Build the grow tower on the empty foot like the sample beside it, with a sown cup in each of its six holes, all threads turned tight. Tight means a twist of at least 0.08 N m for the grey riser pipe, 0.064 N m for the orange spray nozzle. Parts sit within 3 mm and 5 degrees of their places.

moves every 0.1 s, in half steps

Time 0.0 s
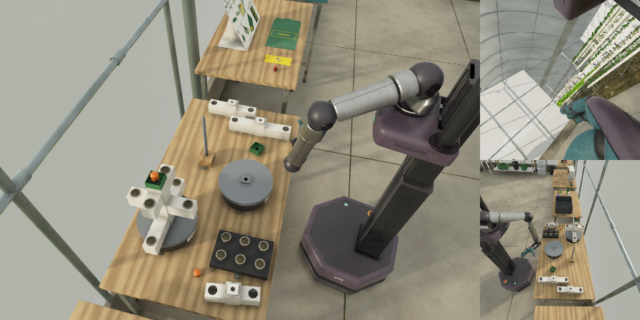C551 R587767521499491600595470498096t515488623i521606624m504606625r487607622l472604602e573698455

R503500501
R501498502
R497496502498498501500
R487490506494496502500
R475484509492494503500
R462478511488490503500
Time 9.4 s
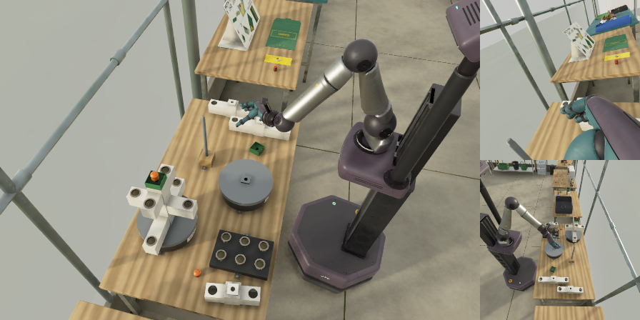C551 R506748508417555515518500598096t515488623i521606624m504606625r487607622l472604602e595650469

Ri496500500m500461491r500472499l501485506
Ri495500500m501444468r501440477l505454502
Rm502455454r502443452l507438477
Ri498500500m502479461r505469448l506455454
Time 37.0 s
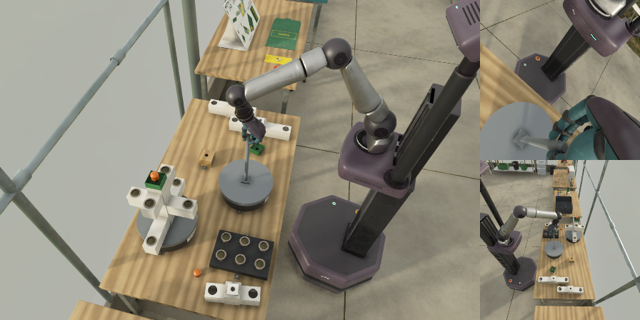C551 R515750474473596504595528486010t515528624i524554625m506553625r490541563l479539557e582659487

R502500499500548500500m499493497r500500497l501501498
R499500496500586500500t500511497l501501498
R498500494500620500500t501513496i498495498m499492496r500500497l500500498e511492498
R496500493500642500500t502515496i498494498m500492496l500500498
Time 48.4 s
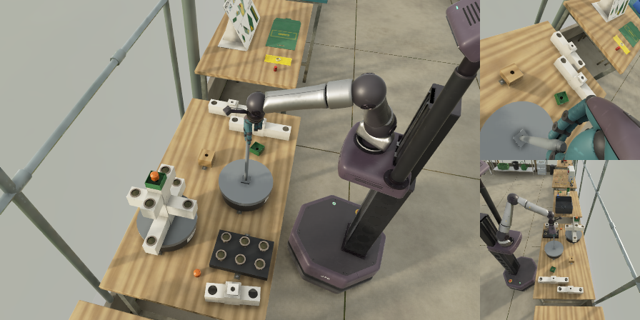C551 R514751476498596472506528596010t516528624i524554625m509554626r490543556l478542551e595658439

R513498491499660498500
R512498489500660500500t500516495i498494497
R509498489499660498500
R508498490499644498500
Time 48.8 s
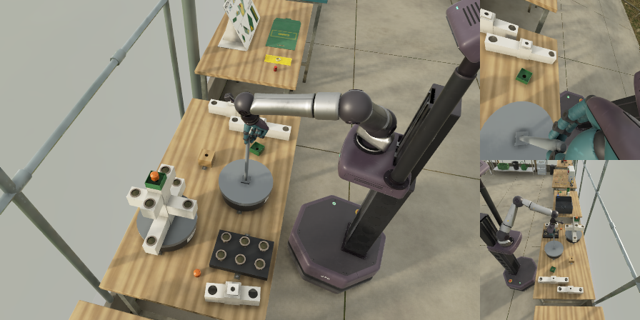C551 R515751475477596483576528559011t515528624i524554625m509553626r490543556l478542551e587668433

R504498492499622498500
R504498495500586500500i499495498m496486492
hold
hold
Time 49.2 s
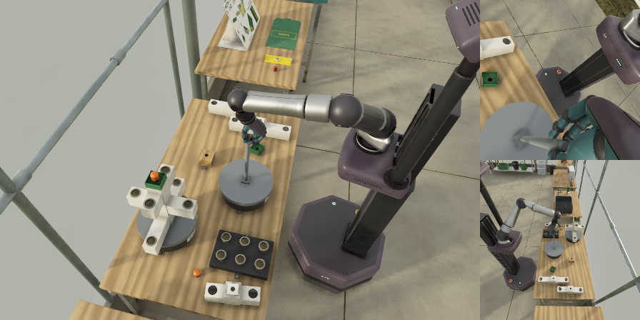C551 R515751474473596495594528519004t513530624i524555625m504544621r490543556l478542551e582673434

Rt503517495i498491497m502498500
Rm502501501
hold
Rt502516495m500499499
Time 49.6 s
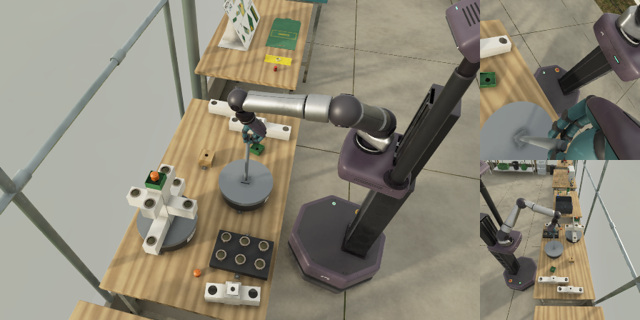C551 R515751474473596495594528517005t514530624i525554625m506545622r490543556l478542551e581673434

Rt501508498i498496499m500499500
R505498504500494500500t500499500i499500500m499500500
R503498505500478500500t500498500i500502500m500502500
R502500506498456501500t500496499i501504499m500505500
R501498509498424501500t500493500i501511500m500514501r500498502l500499502e521486491
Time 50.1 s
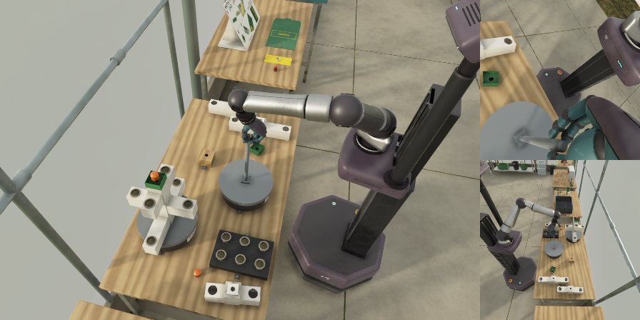C551 R515751474473596493593528525009t514527624i525557625m505546622r490543556l478542551e582672434

R501498512500394500500t501495501i499512500m501522503r500499503l500499503
R498498508500372500500t501501500i499507500m501523502r500498507l501498506
R496498505500360500500t501505500m501510502
R494498506500354500500m500500501r500500503l500500503
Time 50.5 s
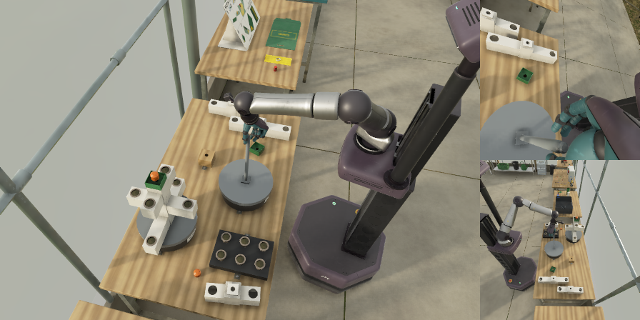C551 R514751475482596478562529573029t515525624i524567625m506570625r490540562l478539556e588667433

R493498504503352501500r500500502l500500502
R492498503503352501500r500500502
R493498500501352502500r500500502
R492498498501352502500r500500502l501500501
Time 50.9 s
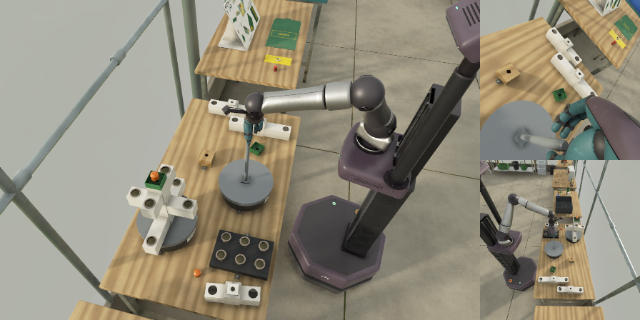C551 R514751475502596472492529596024t515527624i524567625m506566625r490540564l478539558e595658439

R493498497501352502500
R494498494501352502500
R496496493501354502500
R497496492501368504500
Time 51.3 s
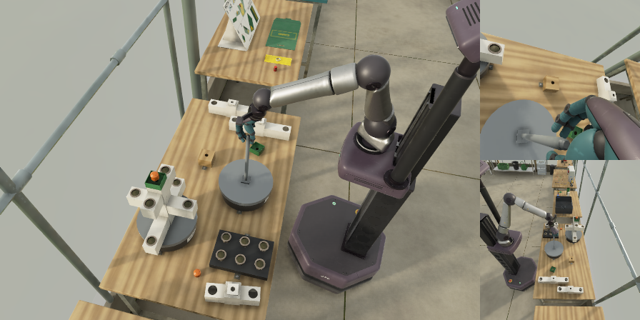C551 R513751475522596481427529562025t515527624i524567625m506566625r490540566l479539559e600650453

R498494494501388504500
R499494496501420504500
hold
hold
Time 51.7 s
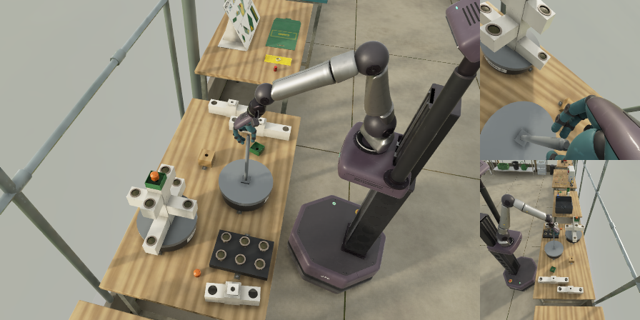C551 R512750475527596494406527519025t515527624i524567625m506566625r490540566l479539559e601648464

R503500501500492500500
hold
hold
hold
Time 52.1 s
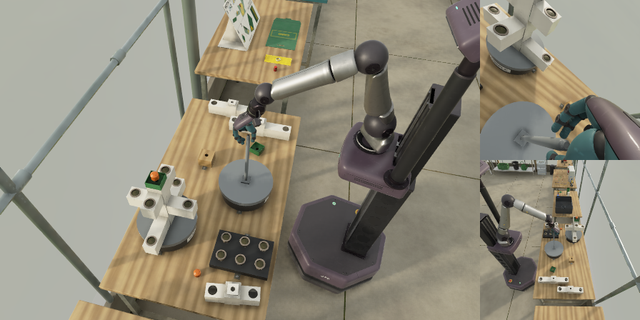C551 R512750474527596495405527516025t515527624i524567625m506566625r490540566l479539559e600647464

Ri499500500m500499500
Rt500504500i499496500m500495500
hold
Rt500504500i500496500m500495500
Rt500503500i500496500m500495500
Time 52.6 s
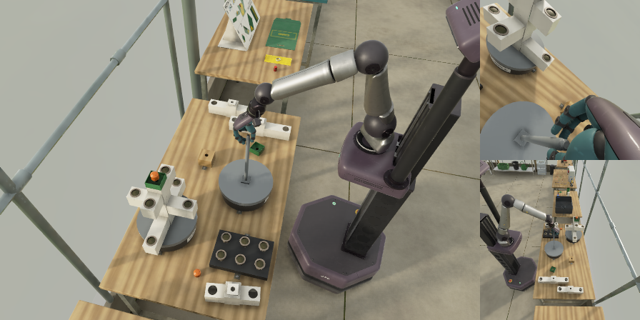C551 R512751475527596495405527516017t515530624i523563625m506561625r490540566l479539559e600647464

Rt500499500i500496500m500495500
R503498501t500498500i500496500m500495500
Ri500496500m500495500
Ri500496500m500500499
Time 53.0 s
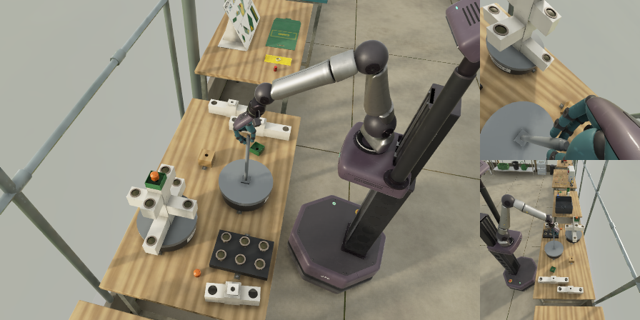C551 R512750475527596495405527516013t515529624i524558625m506557626r490540566l479539559e600647464

Ri500495500
Rt500502500i500499500m500498499
Rt501511497i499496498m500493498r500500499l500500499
Rt501515496i498494497m500491497r500500497l500500497
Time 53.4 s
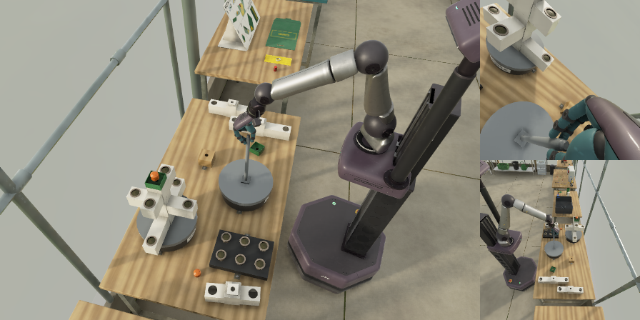C551 R512750475527596495405527516011t515530624i524556626m506557625r490540566l479539559e600647464

R504498502500516500500t501512497
R505498504500540500500t501514496i499494498m499490496r500500497l501501497e500506464
R506500506499574498500t501517495i499493497m499489495r500500497
R509500506499606498500l501501498
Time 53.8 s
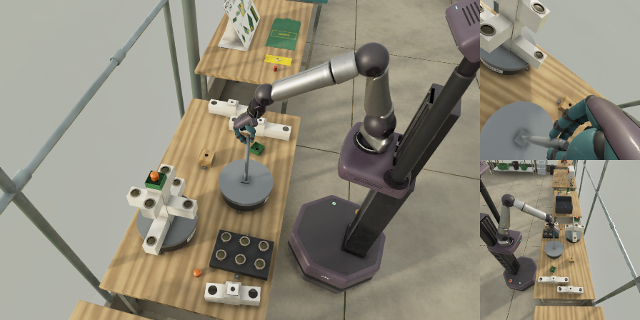C551 R512750475526596491409527531010t516532624i524556625m506556626r490540561l479540555e601648460

R510500508500628500500t501519493i498491496m500488494r500500497l500500498
R513500508500642500500t501521492i498490496m500487493l500500498
R513498506502648499500t501523491i498489496m499486493r500501497l500500498
R515498504502650499500l500501498e466560405
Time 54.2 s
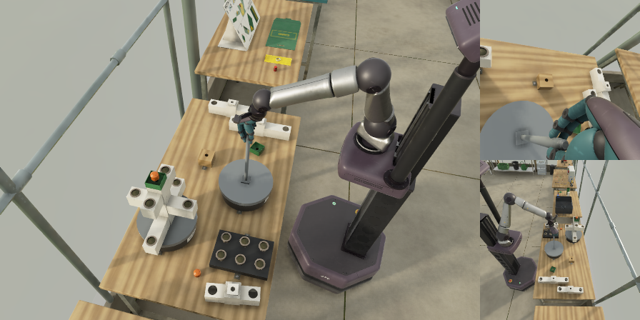C551 R513751475514596476450528582009t516532624i524556625m507556626r490541558l479541553e599653447

R514498503502650499500r500501498
R514498503502650499500t500518493i497490496m500490494r500501499l500501499
R513498501500650500500t501521492i496488495m500492496
R513498498500648500500t501522492r499501499
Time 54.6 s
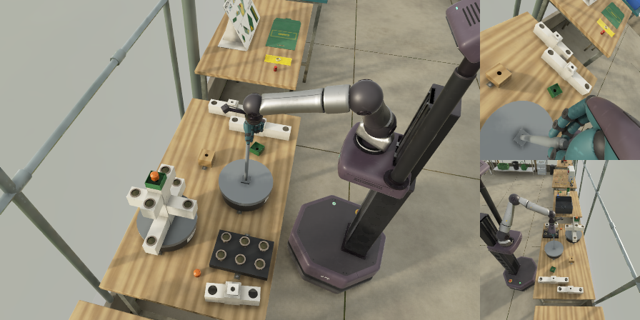C551 R514751475493596473524528593006t515533624i525556625m505552624r490542557l478542551e593663435

R512498497500648500500r499501499
R513498494500648500500t504523491
R511498495499636498500
R509498496499614498500t508522492
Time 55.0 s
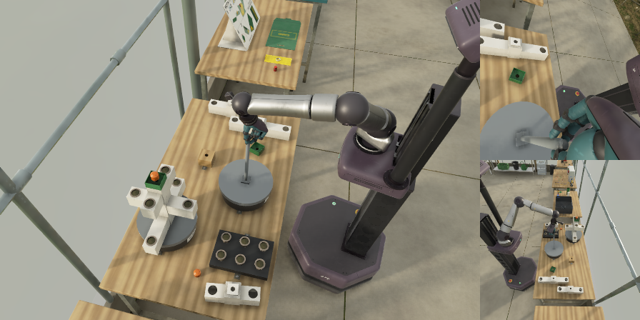C551 R514751474476596487582527550004t510534623i524555625m505550623r490543556l478542551e585671433

R508498497499582498500
Rt511522492i498488495m501496497
hold
Rt513522492i497488495m500498499
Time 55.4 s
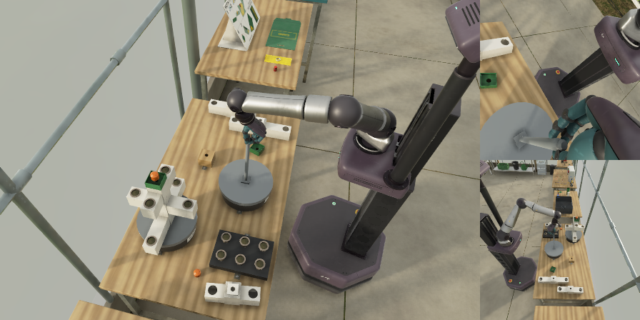C551 R515751474474596496595527519002t508535623i525555625m506548622r490543556l478542551e581673434

hold
R503498505498502501500
Rt515522492
R505498504
Rt514521492m500498499
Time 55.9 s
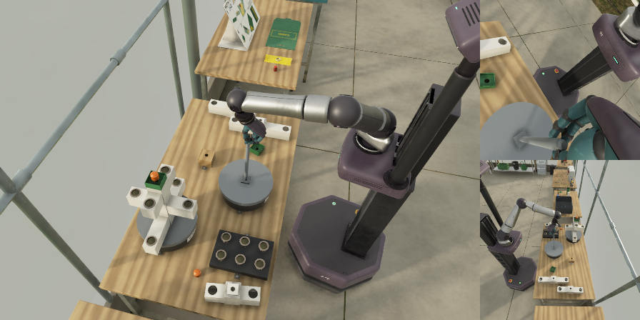C551 R514751474474596496595527517002t509535623i524555625m505548622r490543556l478542551e581673434

Rt507510497i498494497m500499499
R506496506t500499500i500501500m500501500
R505486504t500498500i500502500m500503500e502500499
R503470505t500497500i500504500m500505501
R501452504t503490500i500512500m500517502r500499502l500499502
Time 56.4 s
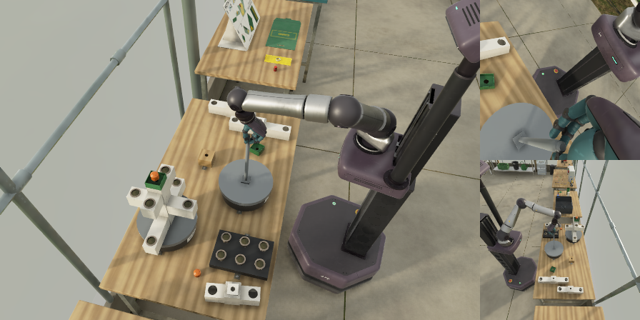C551 R515749474474596496595527517009t507530623i524557625m505551622r490543556l478542551e581673434

R502438503t507482501i500518501m500522503r500499504l501498503
R502438503t507483501i500515501m501520502r501497505l501498506
R503444501t504494501r500499506l500500504
R503460501t501502500i500503500m501505500l500500503
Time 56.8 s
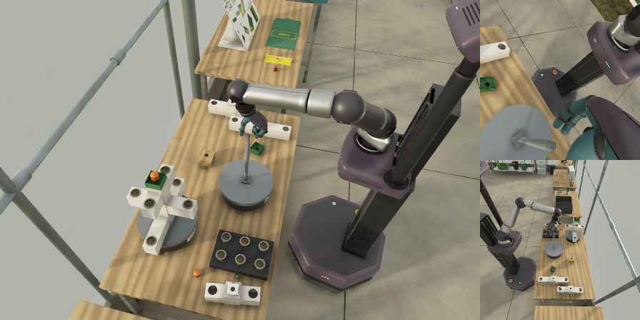C551 R515740475473596496595527517046t514513624i524575626m506574625r490540562l478540556e583670435

Rr500501503l500500502
Rt500502500r500500502
Rr500500502
Rl501500501
hold
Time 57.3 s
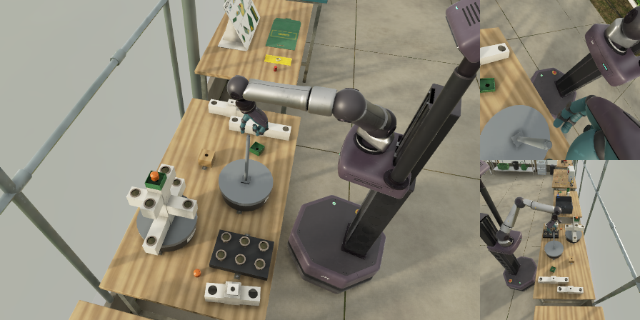C551 R515738474473596495595527517044t514517624i524576626m506576625r490540566l479540559e584669436

R503498501
Rt500499500i499502500m500499500l500499500
Rt501492501i498510501m499489495
Rt500482501i495520501m499472476
Rt501477500i495524499m499472461
Rt500479498i494518497m501483460
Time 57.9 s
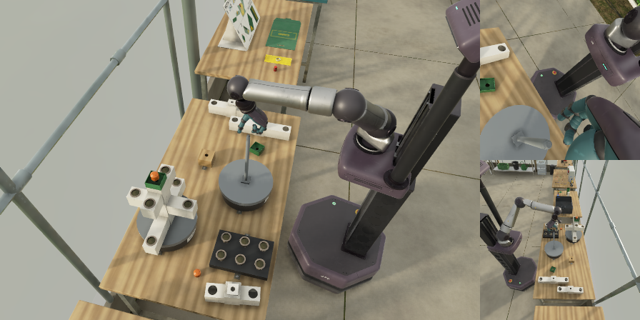C551 R515738474473596495595527517058t515500626i519597627m505549600r490540566l478539559e584669436

Rm501496477l500500501
Rm501499490
Rm500499496
Rt500502500i499499500m500499497
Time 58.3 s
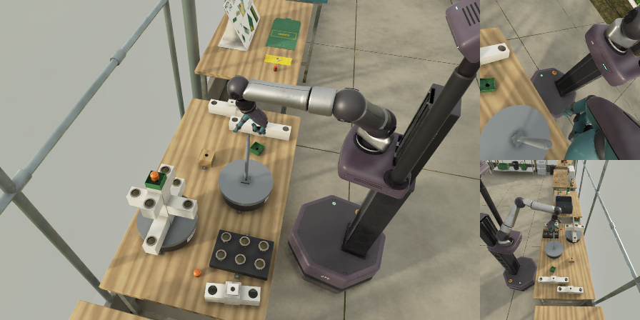C551 R515738474473596495595527517072t515488623i516605624m506544576r490540566l478539560e584669436

R504508514t500509501i499489501
R506522534503502501500t500509501i500491501
R508542562504502499500t500508501i500493501
R510558587509500499500i500497501l501500500
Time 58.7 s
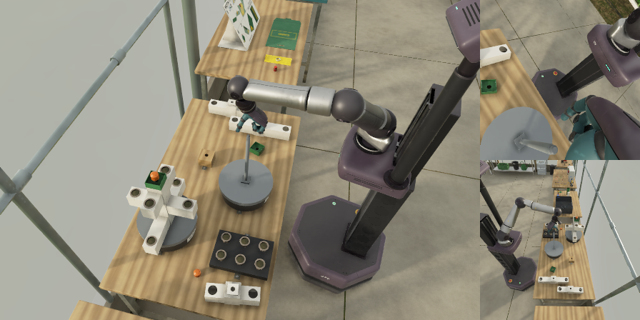C551 R515740478473596497595527517057t515497624i515595625m506544574r490540566l478539560e582670437

R515572605513498498500t500509501i500490501m500500499r500500499l501500499
R518578613519492499500t500501500i500499500m501500500r500499500e463538503
R522582615523488499500t500509500i500493500m500500499r500500499
R526582615526482499500t500498499i500503499m500500501r500500501
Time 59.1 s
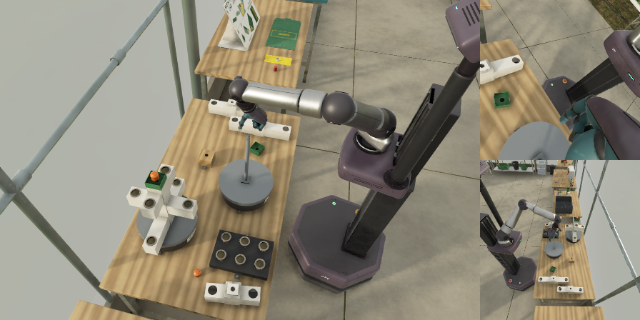C551 R517752495474597503594525522048t515503625i515590626m507544574r490540566l479539559e577675438

R529582615529478500500l500500501
R533582615529472500500
R535582614530468502500t500498500
R538582611531466503500
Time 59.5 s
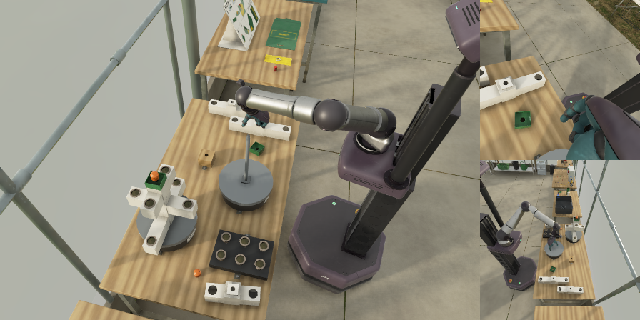C551 R521765513473595514591520537052t515501624i515592625m506544575r490540566l479539560e573681437

R539582609532462505500
R541580605532462508500
R542578602532460508500
R543576601530460509500
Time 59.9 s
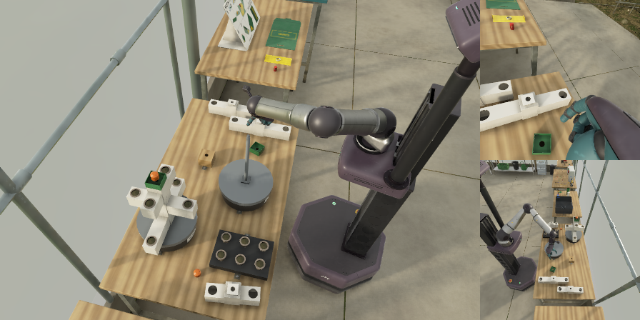C551 R526778530466591523581515557052t515501624i515592625m506544575r490540567l479539560e569687436

R543574596529458512500
R543572594528458513500
R546570590526458514500
R544568588524458515500
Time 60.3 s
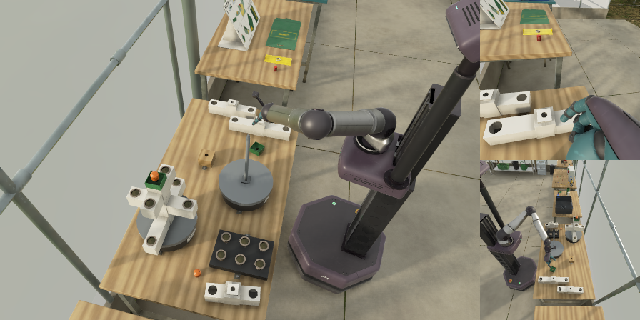C551 R532789545456585528565510575052t515501624i515592625m506544575r490540567l479539560e564693441

R545568585524458518500
R544566584522458519500
R546566583521458520500
R544564581519456521500
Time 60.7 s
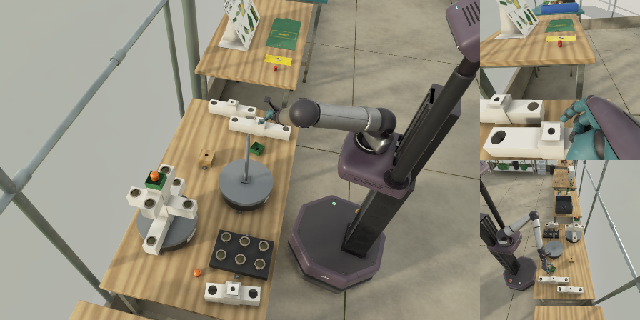C551 R538799558443578526546504589052t515501624i515592625m506544575r490540567l479539560e557696459

R541560576516460521500e467566652
R537554567512464518500
R527542547507474514500
R518526527504484509500
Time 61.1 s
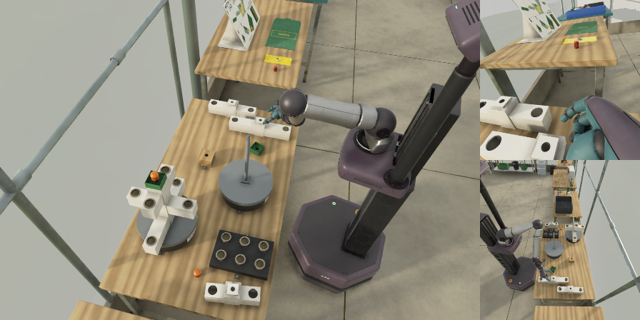C551 R543808569431570519527500596052t515501624i515592625m506544575r490540567l479539560e552706480

hold
hold
hold
R501500502
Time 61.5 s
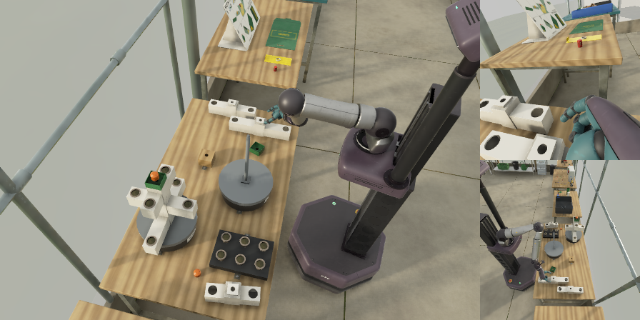C551 R544809570429568518524500597052t515501624i515592625m506544575r490540567l479539560e552709484

Rt500502500i500498500
R497508502t500505501i500495501m500500499r500500499l500500499
R489520505t500514501i500487501m500500497r500500497l500500498
R480536506t500505500i500495500m500500499r500500499l500500499
R472548509t501510499i501490499m500500498r500500498l501501498
